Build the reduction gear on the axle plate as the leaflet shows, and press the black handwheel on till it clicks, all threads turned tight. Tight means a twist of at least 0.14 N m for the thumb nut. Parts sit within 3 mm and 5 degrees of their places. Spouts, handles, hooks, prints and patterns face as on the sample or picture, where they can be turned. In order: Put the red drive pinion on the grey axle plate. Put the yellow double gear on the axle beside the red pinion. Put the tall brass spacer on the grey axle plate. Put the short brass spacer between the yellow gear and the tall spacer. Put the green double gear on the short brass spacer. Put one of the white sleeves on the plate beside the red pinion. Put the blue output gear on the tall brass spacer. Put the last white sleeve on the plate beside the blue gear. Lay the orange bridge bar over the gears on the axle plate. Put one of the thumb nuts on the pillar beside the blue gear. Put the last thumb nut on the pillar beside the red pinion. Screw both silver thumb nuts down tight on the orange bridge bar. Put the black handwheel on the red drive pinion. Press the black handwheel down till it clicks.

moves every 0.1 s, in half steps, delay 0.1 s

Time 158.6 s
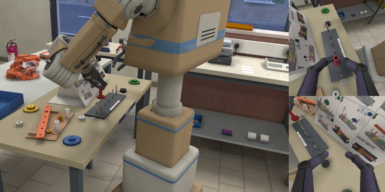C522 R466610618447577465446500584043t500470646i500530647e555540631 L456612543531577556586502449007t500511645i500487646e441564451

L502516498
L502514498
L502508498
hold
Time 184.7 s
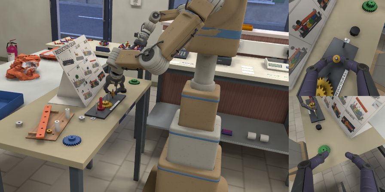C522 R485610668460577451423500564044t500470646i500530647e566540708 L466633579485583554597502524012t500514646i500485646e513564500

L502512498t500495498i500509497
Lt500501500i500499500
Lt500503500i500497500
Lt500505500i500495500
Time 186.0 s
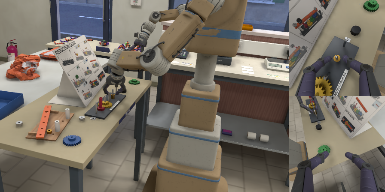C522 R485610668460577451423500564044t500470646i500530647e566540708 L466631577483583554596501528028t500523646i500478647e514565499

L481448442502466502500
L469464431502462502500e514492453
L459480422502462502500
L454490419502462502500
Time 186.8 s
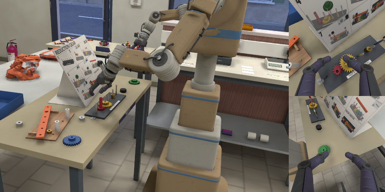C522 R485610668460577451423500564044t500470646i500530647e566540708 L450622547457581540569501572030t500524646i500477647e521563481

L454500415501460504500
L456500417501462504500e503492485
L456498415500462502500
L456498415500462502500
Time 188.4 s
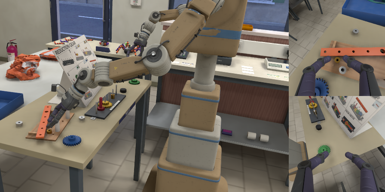C522 R485610668460577451423500564044t500470646i500530647e566540708 L415630486438577485477500597030t500524646i500477647e515560485

L504498501500500500500
hold
L502498500
L500506502
L500516502
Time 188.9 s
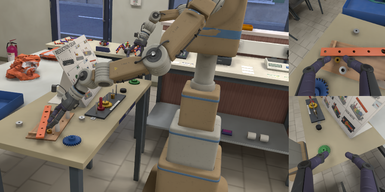C522 R485610668460577451423500564044t500470646i500530647e566540708 L415630486437576484476500597030t500524646i500477647e514560485

L502524502500498500500
L502530502
L502526502500500500500
L504518501
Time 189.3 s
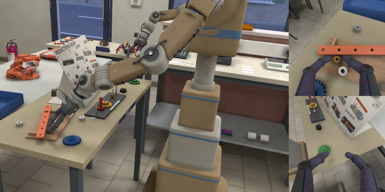C522 R485610668460577451423500564044t500470646i500530647e566540708 L415636487438577484475500597030t500524646i500477647e512560490

L504506499
hold
hold
Lt500495500i500505500
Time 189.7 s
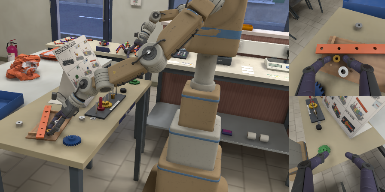C522 R485610668460577451423500564044t500470646i500530647e566540708 L415638487437576484475500597030t500524646i500477647e511560492

hold
hold
Lt500495500i500506500
Lt500495500
Lt500495500i500506500
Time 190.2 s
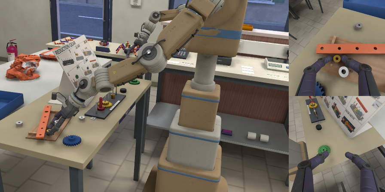C522 R485610668460577451423500564044t500470646i500530647e566540708 L415638487438576484475500597024t500519646i500479647e511560492

Lt500495500i500507499
Lt500495500i500507499
Lt500499500i500504499
Lt500497498i500508497
Lt500494497i500513495
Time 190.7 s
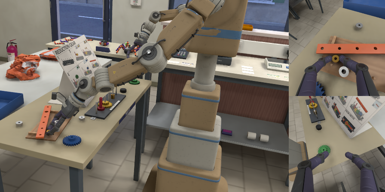C522 R485610668460577451423500564044t500470646i500530647e566540708 L415638486438576484475500597018t500514647i500480648e511560492

Lt500491496i500517494
Li500515495
L504500501
hold
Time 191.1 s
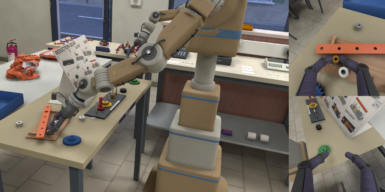C522 R485610668460577451423500564044t500470646i500530647e566540708 L415638487437576484475500597015t500513645i500482647e511560492

hold
L504484501
L503468504500504500500
L496450513500516500500t500493497i500512496
L495444525502530500500t500496499i500508498
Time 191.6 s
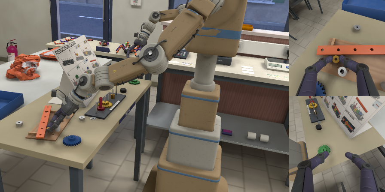C522 R485610668460577451423500564044t500470646i500530647e566540708 L414634487437576485478500597015t500513646i500482646e512560490

L505450536502536500500i500507498
L517458546500540500500t500495498i500508497e509486464
L528470552500540500500t500494498i500510497
L537476556502540500500t500493497i500511496
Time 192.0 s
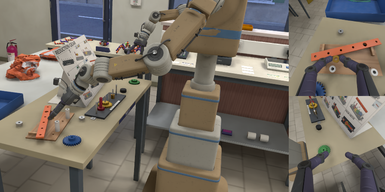C522 R485610668460577451423500564044t500470646i500530647e566540708 L416625496436577502504501600015t500514646i500482647e515558482

L543484557502540500500t500492497i500512496
L545486557500540500500t500491496i500514495
L546488561500540500500
L546490561502540500500
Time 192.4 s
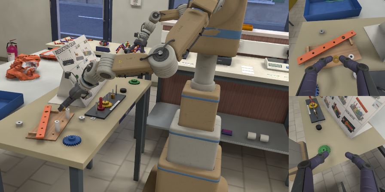C522 R485610668460577451423500564044t500470646i500530647e566540708 L425622509439577520532501595015t500513646i500482647e520558476

L544490561502540500500t500492497
L544490559500540500500e495490493
L542490561500542500500e489488496
L540490560502542500500
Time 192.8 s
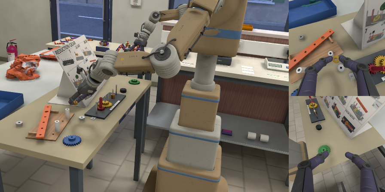C522 R485610668460577451423500564044t500470646i500530647e566540708 L434621522447577537558501582014t500513645i500482647e521557473

L540492560502540500500
L540492560502538500500
L538490560500540500500t500495498i500510497
L537492558500540500500t500497499i500506498
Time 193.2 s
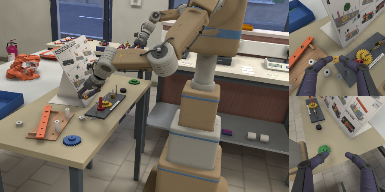C522 R485610668460577451423500564044t500470646i500530647e566540708 L442620535460576551579500562015t500513645i500482647e519556474

L535492558500540500500t500496499i500507498
L535494558500540498500t500496499i500506498
L535496557500540498500
L535496557502538500500
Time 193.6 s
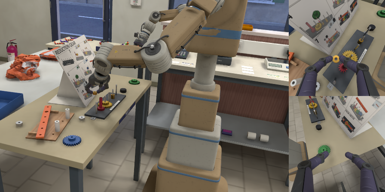C522 R485610668460577451423500564044t500470646i500530647e566540708 L450619548477577560593500536016t500514646i500482647e514555478

L535498557502538500500
L535500557500540500500
L532504553500540500500
L529506547500536500500
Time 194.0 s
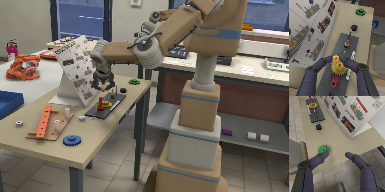C522 R485610668460577451423500564044t500470646i500530647e566540708 L458620560495576564600500507016t500514646i500482647e507554487

L521508537500528500500
L515506524500520500500
L508502511
hold
